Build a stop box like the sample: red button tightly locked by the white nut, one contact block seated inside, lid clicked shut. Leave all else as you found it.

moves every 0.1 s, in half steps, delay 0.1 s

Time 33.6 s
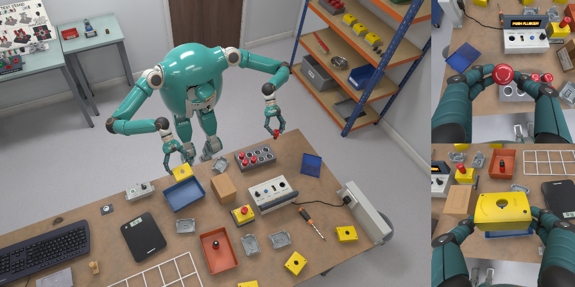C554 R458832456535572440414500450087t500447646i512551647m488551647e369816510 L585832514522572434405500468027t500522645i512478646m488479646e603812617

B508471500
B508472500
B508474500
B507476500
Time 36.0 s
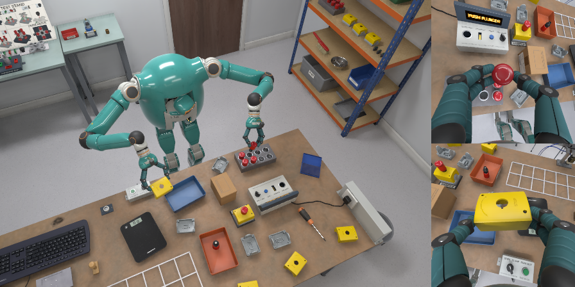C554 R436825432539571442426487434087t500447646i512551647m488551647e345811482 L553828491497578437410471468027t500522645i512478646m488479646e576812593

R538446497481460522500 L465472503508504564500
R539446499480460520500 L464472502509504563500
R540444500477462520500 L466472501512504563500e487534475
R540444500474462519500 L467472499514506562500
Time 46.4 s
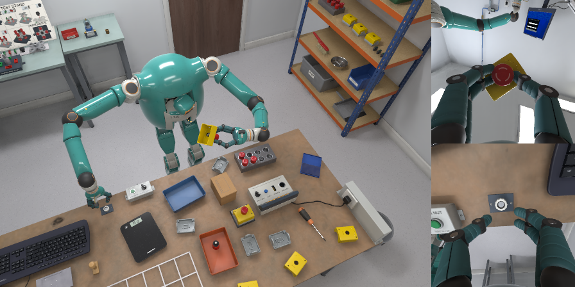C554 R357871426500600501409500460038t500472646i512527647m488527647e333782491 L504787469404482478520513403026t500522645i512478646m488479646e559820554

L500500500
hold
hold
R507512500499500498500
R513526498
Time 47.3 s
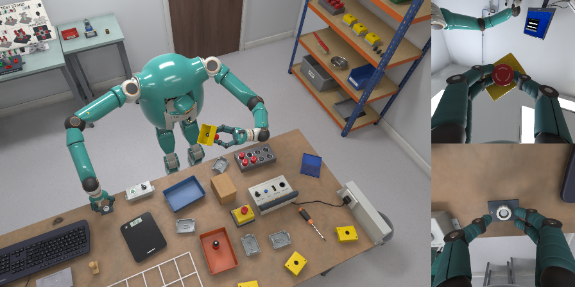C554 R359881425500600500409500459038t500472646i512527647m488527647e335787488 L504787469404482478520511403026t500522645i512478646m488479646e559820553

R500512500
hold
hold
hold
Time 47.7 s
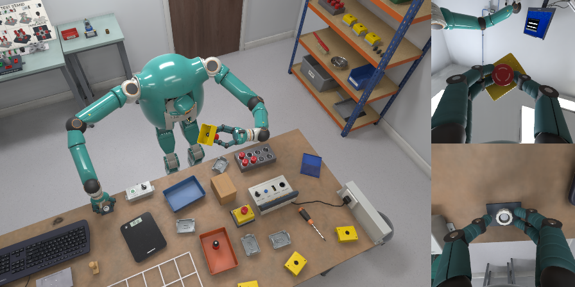C554 R359884425500600500409500459038t500472646i512527647m488527647e336788487 L504787469404482478520511403026t500522645i512478646m488479646e559820553

R500502500
R500504500
R500506500
R499508498
R500508500
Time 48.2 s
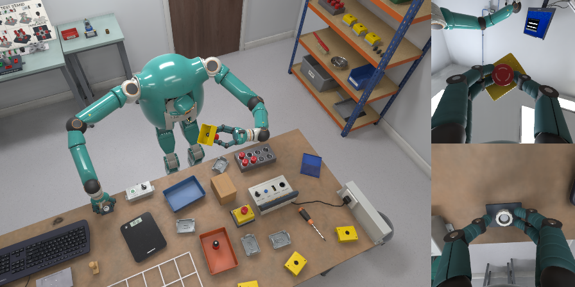C554 R359885425500600500409500459038t500472646i512527647m488527647e336788487 L504787469404482478520511403026t500522645i512478646m488479646e559820553

R501500502i500501500
hold
R500500500 Li500512497
Rm500501500
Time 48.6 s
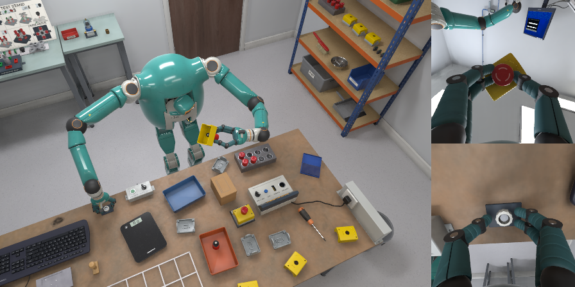C554 R359885425500600500409500459038t500472646i512527647m488527647e336789486 L504787469404482478520511403026t500522645i512478646m488479646e559820553

hold
hold
Rt500506500i500494500m500494500
Rt500502500i500499500m500499500
Rt500506499i500496499m500496499
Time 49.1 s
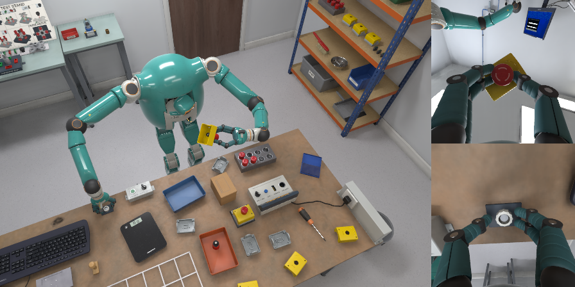C554 R359885425500600500409500459037t500473646i512526647m488527647e336789487 L504787469404482478520511403027t500522645i512478646m488479646e559820553

Rt500510497i500492498m500492498
Rt500514495i500489497m500489497
Ri500490498
Rt500510497i500492498m500491498
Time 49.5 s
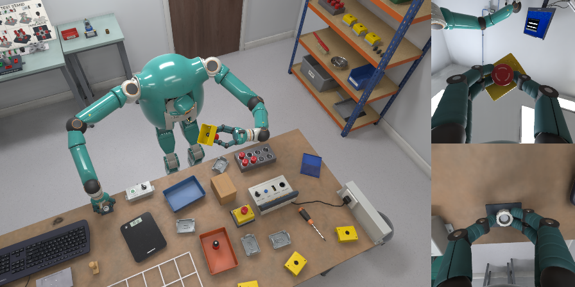C554 R359885425500600500409500459023t500481644i512520646m488521646e336789487 L504787469404482478520511403027t500522645i512478646m488479646e559820553

hold
Rt500508498
Rt500505499i500496499m500494499
hold
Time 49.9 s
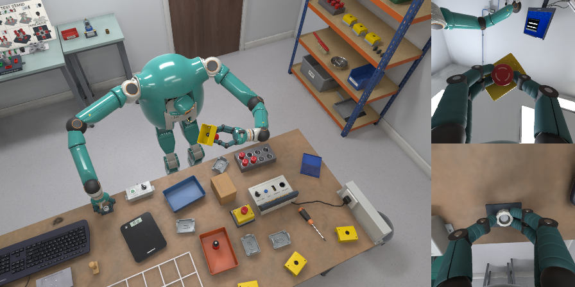C554 R359885425500600500409500459022t500481644i512519646m488520646e336789487 L504787469404482478520511403027t500522645i512478646m488479646e559820553

Rt500506498
Rt500508498i500495499
R500494500
R500480500
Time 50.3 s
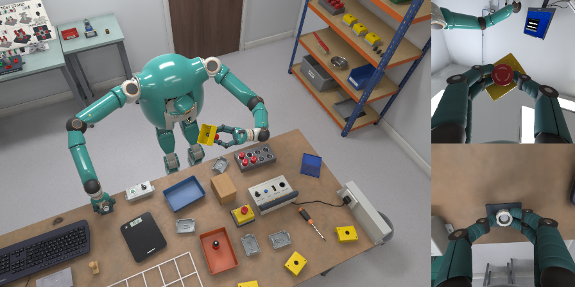C554 R359885425500600500409500459023t500480645i512519646m488520646e336789487 L504787469404482478520511403027t500522645i512478646m488479646e559820553

R500460500
R507432502499498498500
R520410507501496494500i500494499m500492498
R544398515500494487500
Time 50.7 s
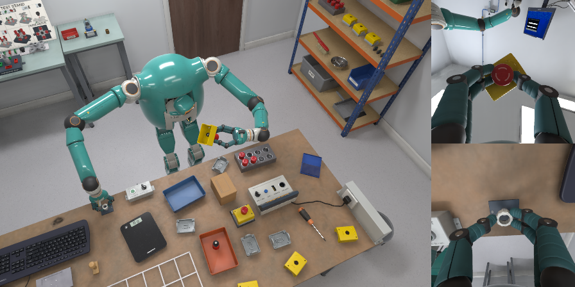C554 R360876425501600499409500459022t500481645i512519646m488521646e334784489 L504787469404482478520511403027t500522645i512478646m488479646e559820553

R565400524501492482500t500509497i500493498m500491497
R580404528500490477500t500510496i500492497m500490497
R590410530501488474500t500512496m500489497
R593412531501488474500
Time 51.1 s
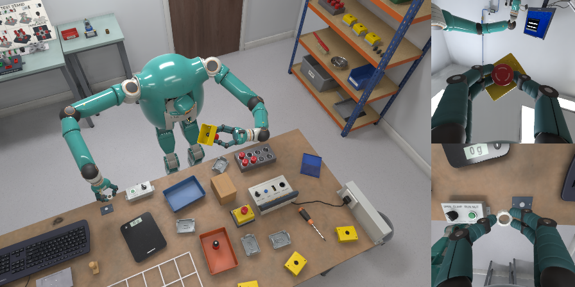C554 R373855430513599499412511454021t500481645i512518646m488520646e331776494 L504787470404482478520511403027t500522645i512478646m488479646e559820553

R591412529502488476500m500490497 Li500513496m500510497
R591414529502486476500
R594414530500486477500
R591414529500486477500e513484490
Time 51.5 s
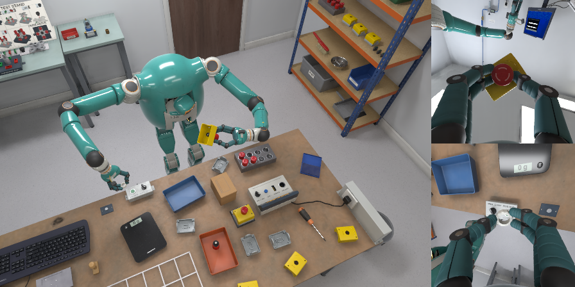C554 R393835436530595502420526446021t500481645i512518646m488520646e330772495 L504787469404482478520511403027t500522645i512478646m488479646e559820553

R593414531500484477500e516484485
R591412529500484480500e522488479
R593420531501484482500e530494473
R591410529498484481500
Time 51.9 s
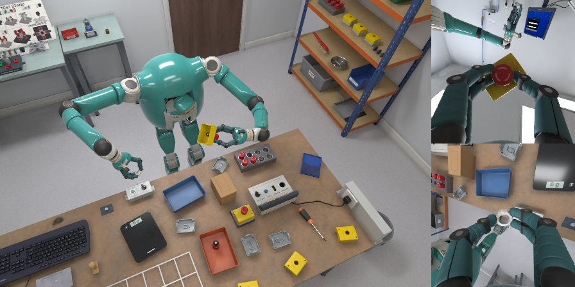C554 R413817443544590506432538438021t500481645i512518646m488520646e334769492 L504787470404482478520511403027t500522645i512478646m488479646e559820553

R591408529498482481500
R591418529500482483500
R591414529498484484500
R593412531498484484500
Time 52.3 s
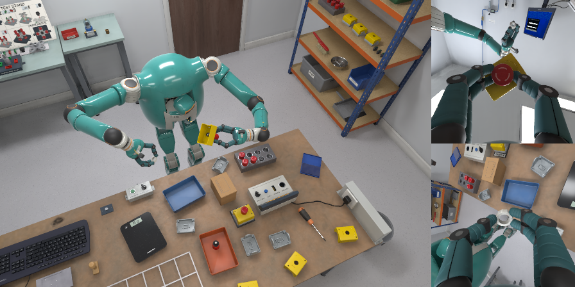C554 R434797449554583511446545429021t500481645i512518646m488520646e343767486 L504787470404482478520511403027t500522645i512478646m488479646e559820553

R593412531499482486500e566476468
R591414529498482487500e573472471
R593414528496484488500e578472474
R593414528496484488500e584470480
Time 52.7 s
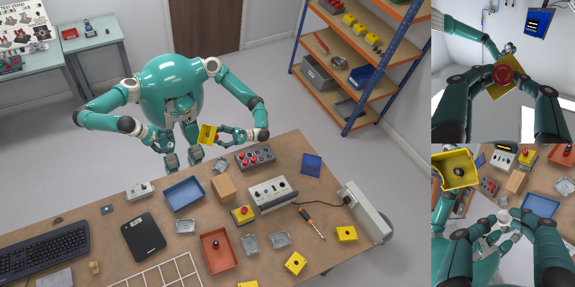C554 R454778456560578518460549422021t500481645i512518646m488520646e357763478 L504787469404482478520511403027t500522645i512478646m488479646e559820553

R593428531496484488500e585472484
R587464530497488490500e569484489
R575502524500494493500
R552522516500498497500
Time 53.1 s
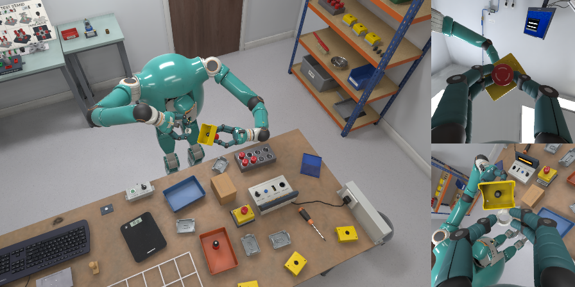C554 R474764463564573523473549417021t500481645i512518646m488520646e375757475 L504787470404482478520511403027t500522645i512478646m488479646e559820553

R531526512
R515516506
R504506502
hold
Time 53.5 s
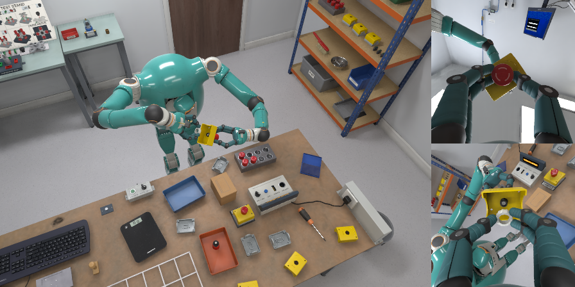C554 R482768466565573524474550417021t500481645i512518646m488520646e380758473 L504787469404482478520511403027t500522645i512478646m488479646e559820553

hold
R513508500
R526516501
R534522502
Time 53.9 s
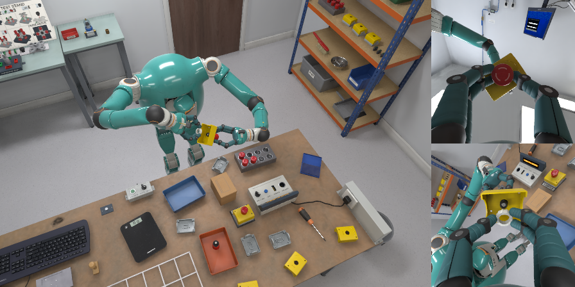C554 R484769466565572524474550417021t500481645i512518646m488520646e380759473 L504787470404482478520511403027t500522645i512478646m488479646e559820553

R534524505499500498500
R526522505
R516516505
R508508504
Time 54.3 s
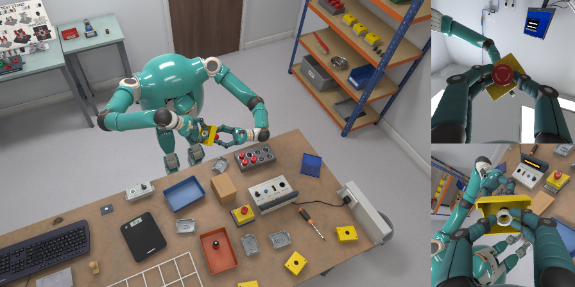C554 R490774466565572523475550417021t500481645i512518646m488520646e385761472 L504787469404482478520511403027t500522645i512478646m488479646e559820553

hold
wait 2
R502502499
R506504501
R507506502501500502500
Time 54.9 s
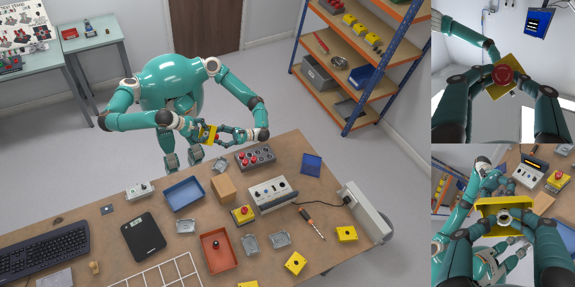C554 R491775467565572523475550417021t500481645i512518646m488520646e385761472 L504787469404482478520511403027t500522645i512478646m488479646e559820553

R507508502
R508508504
R500500500 L500500500
hold
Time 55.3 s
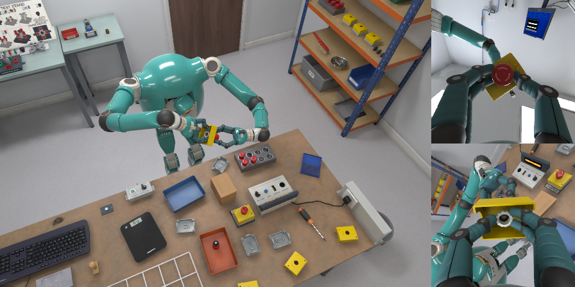C554 R492776467565573524475550417021t500481645i512518646m488520646e386761471 L505787470404482478520511403026t500522645i512478646m488479646e559820553

Ri500493498m500489496
hold
hold
hold
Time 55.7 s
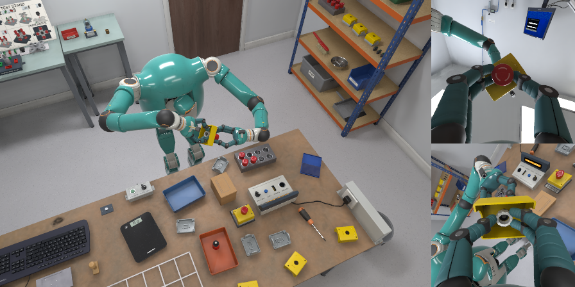C554 R492776467565572524475550417021t500481645i512518646m488520646e386761471 L505787469404482478520511403026t500522645i512478646m488479646e559820553

R485486496
R471474494
R459470495500502497500
R457472499
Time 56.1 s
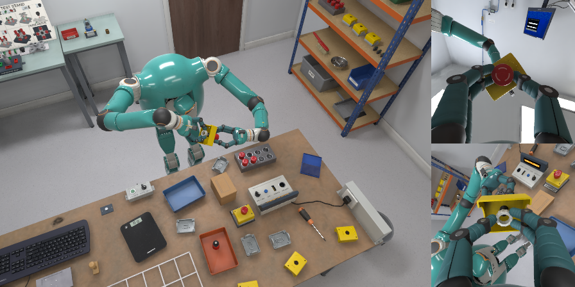C554 R488772466565572524474550417021t500481645i512518646m488520646e384760472 L505787470404482478520511403026t500522645i512478646m488479646e559820553

R461480501500500500500
R471486501 Lt500486495i500512496m500511496
R486494501
hold
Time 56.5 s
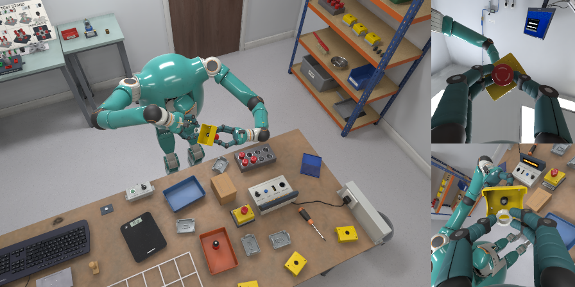C554 R481768466566572523474550417021t500481645i512518646m488520646e378760473 L505787470404482478520511403026t500522645i512478646m488479646e559820553

hold
hold
R516506501
R532514499
R540522500501500502500
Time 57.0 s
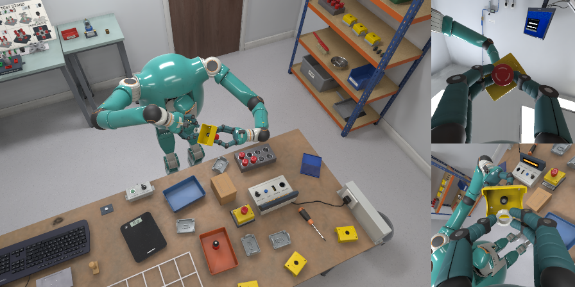C554 R482769466566572523474550417021t500481645i512518646m488520646e378760473 L504787470404482478520511403026t500522645i512478646m488479646e559820553

R541526502
R532524503
R518518504
R508510504
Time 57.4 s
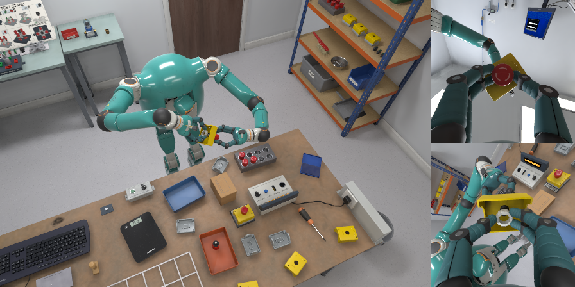C554 R490774467565572524474550418021t500481645i512518646m488520646e385761472 L505787469404482478520511403026t500522645i512478646m488479646e559820553

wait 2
R500500500
hold
R503502500
R504506502498498501500
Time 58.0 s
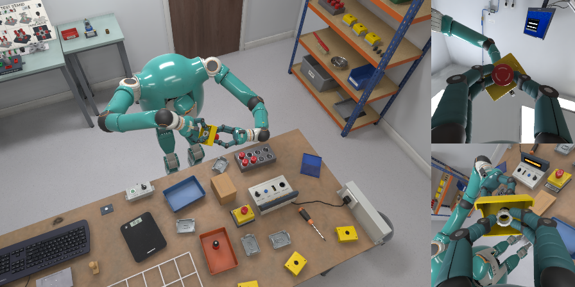C554 R491775467565572524474550418021t500481645i512518646m488520646e385762471 L505787469404482478520511403026t500522645i512478646m488479646e559820553

R507508502
R507508502
R507508502
R508508504
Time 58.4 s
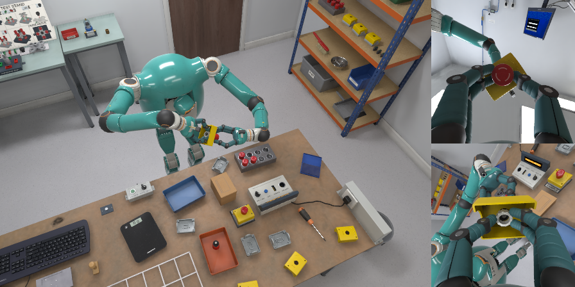C554 R492777468565573524475550417021t500481645i512518646m488520646e386762471 L505787470404482478520511403026t500522645i512478646m488479646e559820553

R508508504
R507508502
R507506502
R505506504t500512495i500494499
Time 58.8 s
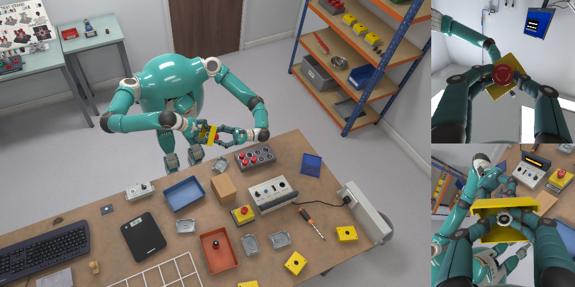C554 R494779468565573524475550417021t500481645i512518646m488520646e387763471 L505787469404482478520511403026t500522645i512478646m488479646e559820553

R500500500 L500500500
R497498500
hold
hold
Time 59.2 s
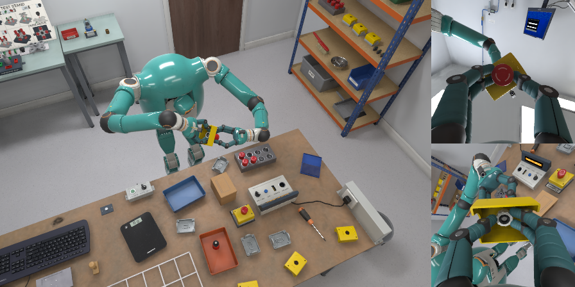C554 R494779468565573524475550417021t500481645i512519646m488520646e387763471 L505787470404482478520511403026t500522645i512478646m488479646e559820553

R500500500
hold
R500500500503504500500
R500500500523524508500
R500500500545548517500
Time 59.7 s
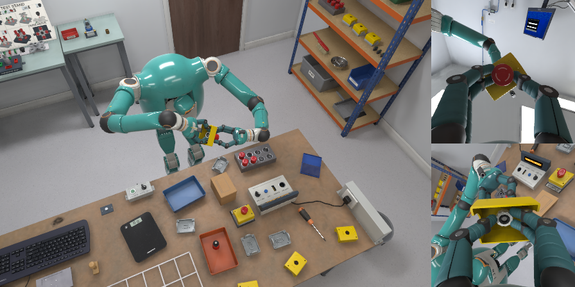C554 R494779468565572523471552419021t500481645i512519646m488520646e387763471 L505787469404482478520511403026t500522645i512478646m488479646e559820553

R500498500554560519500
R500498500557564520500
R500500500560564520500
R502500499560564520500
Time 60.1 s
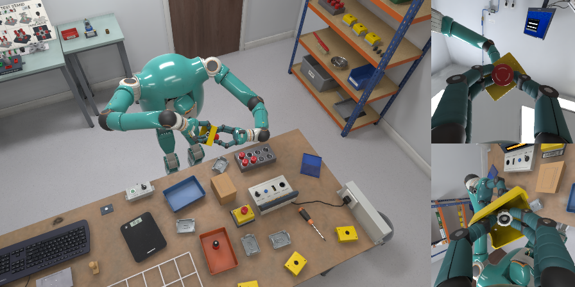C554 R494778468565573523435568466021t500481645i512519647m488520646e386760472 L505787470404482478520511403026t500522645i512478646m488479646e559820553

R502498499560562520500
R500498500558562521500
R500500500558562521500
R500500500557564520500
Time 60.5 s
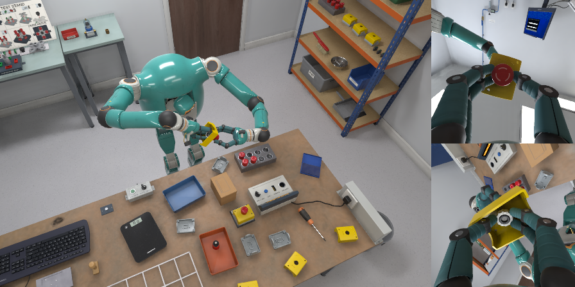C554 R494779468564573524424558530021t500481645i512519647m488520646e386756473 L505787470404482478520511403026t500522645i512478646m488479646e559820553

R500502500558564521500
R501502502560564520500
R503502500560564520500
R501502502558564521500
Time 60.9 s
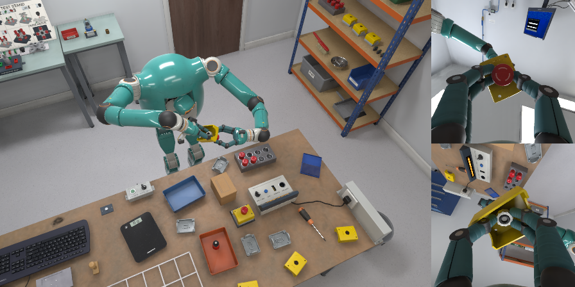C554 R494779468565572523446522581021t500481645i512519647m488520646e385753475 L505787470404482478520511403026t500522645i512478646m488479646e559820553

R501502502557562520500
R501502502559562519500
R503502500560564520500
R503502500558564521500
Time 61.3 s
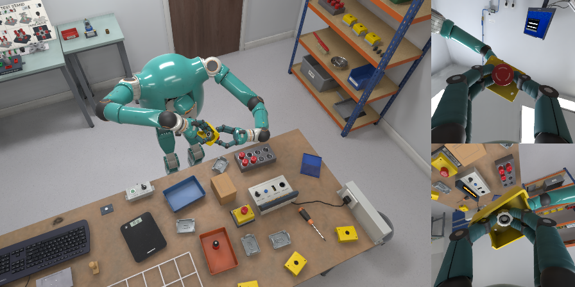C554 R494779468565572524490477597021t500481645i512519647m488520646e385749477 L505787470404482478520511403026t500522645i512478646m488479646e559820553

R503504500558562521500
R502504503558564521500
R504504502558564521500
R504504502560562520500
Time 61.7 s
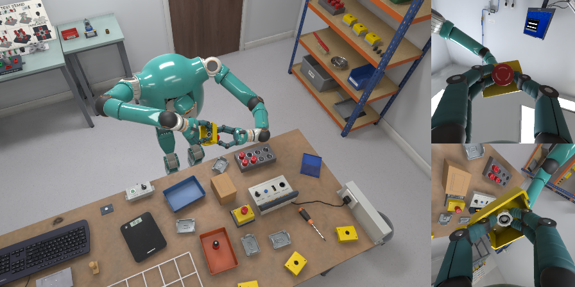C554 R494780468565573523539442572021t500481645i512519647m488520646e385745479 L505787469404482478520511403026t500522645i512478646m488479646e559820554

R504504502560562520500
R501504502558564521500
R502504503558564521500
R502504503558562521500
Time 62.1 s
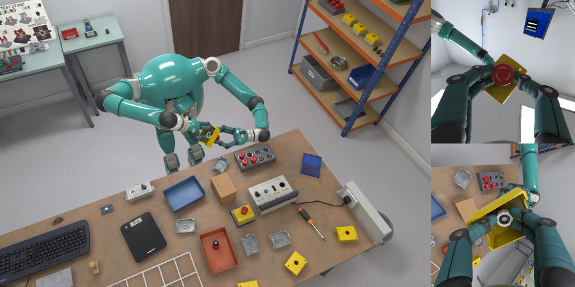C554 R494780468565572524571431515021t500481645i512519647m488520646e386740482 L505788469404482478520512403026t500522645i512478646m488479646e559820554

R504504502558562521500 L496496501
R503502500550554517500t500511496i500493497
R503502500527530510500
hold
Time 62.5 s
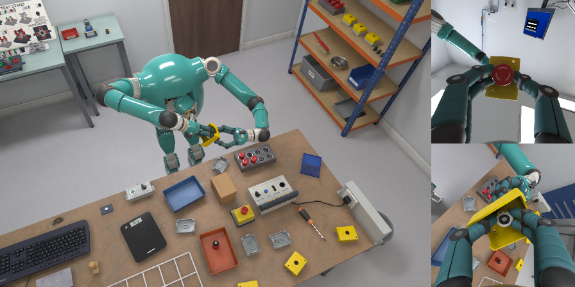C554 R494780468565572524574446460021t500481645i512518646m488520646e387736485 L505788469404482478520512403026t500522645i512478646m488479646e559820554

hold
Rt500510497i500494499m500491498
R501504502497496500500t500504499i500498500m500496499e502494506
R501504502494494499500t500499500i500501500m500501500e505492506
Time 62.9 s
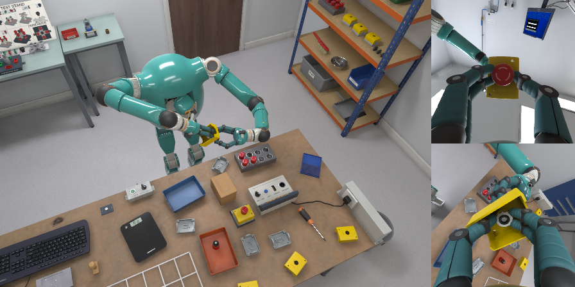C554 R494780468565572523574447458021t500481645i512518646m488520646e387735486 L505788469404482478520512403026t500522645i512478646m488479646e559820554

R503504500490490497500t500498500i500502500m500502500
R503504500467466489500t500498500i500503500m500503500
R502506499443438480500
R500502497432426476500
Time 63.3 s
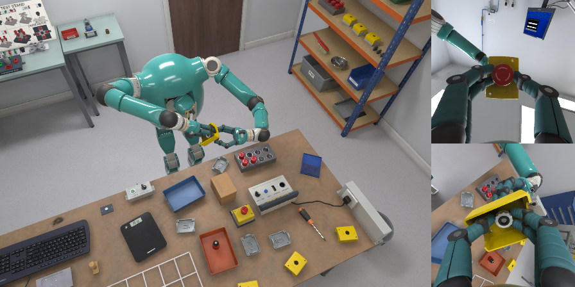C554 R494780469565573523576438483026t500478645i512521646m488521646e388735486 L505787469404482478520511403026t500522645i512478646m488479646e559820554

R500500497432426476500t500499499m500502500
R500500497432426476500m500502500
R502500499430426477500
R502502499430426477500
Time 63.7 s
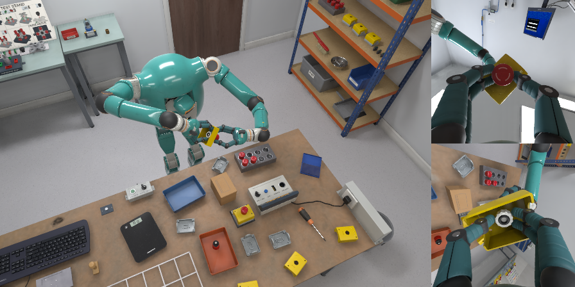C554 R494780468565572524552435555028t500477644i512522646m488522646e386742481 L505787470404482478520511403026t500522645i512478646m488479646e559820554

R502500499432426476500m500502501
R502500499432426476500t500500501
R503500500431426474500
R501500502432426476500 Lm500510498
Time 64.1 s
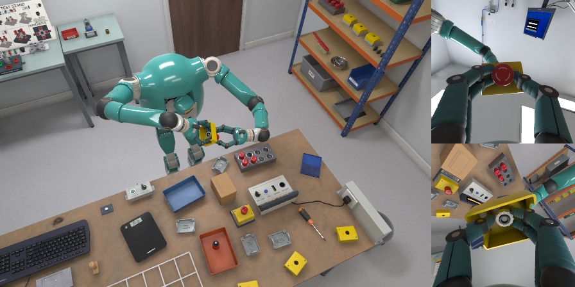C554 R495780468565572523498471596029t500477644i512522646m488523646e386748478 L505787469404482478520511403026t500522645i512478646m488479646e559820554

R501502502432426476500
R503502500430426477500
R503502500430426477500m500501500e504516492
R502500503429426475500i500499499
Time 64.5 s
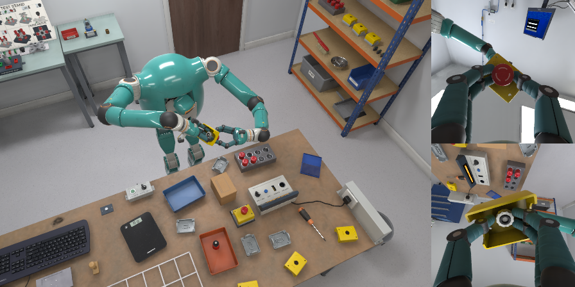C554 R495780468565573523445523580029t500477645i512523646m488523646e386753475 L505787469404482478520511403026t500522645i512478646m488479646e559820554

R502500503432426476500
R501500502432426476500
R501502502432426476500
R501502502432426476500t500500499
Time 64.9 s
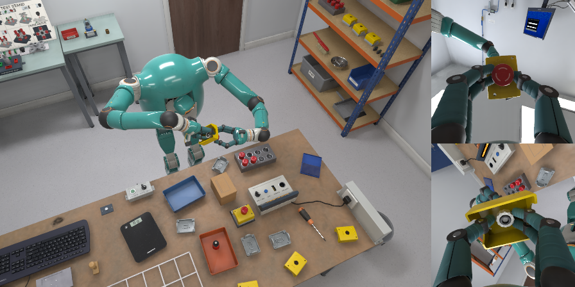C554 R495780468565572524424562518029t500478645i512523646m488523646e387758473 L505787470404482478520511403026t500522645i512478646m488479646e560820553

R501504502432426476500
R502504503429426475500i500499500
R500502503429426475500e504516495
R500502503432424476500t500500501m500500501
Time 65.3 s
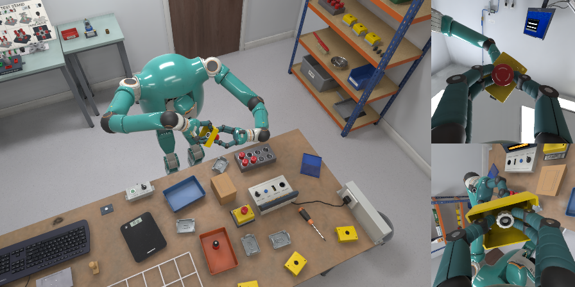C554 R495780469565573523446565446028t500478644i512522646m488524646e388763471 L505787470404482478520511403026t500522645i512478646m488479646e560820553

R501502502432424476500
R500506500432426476500
R501504502431426474500
R501504502431426474500t500499500
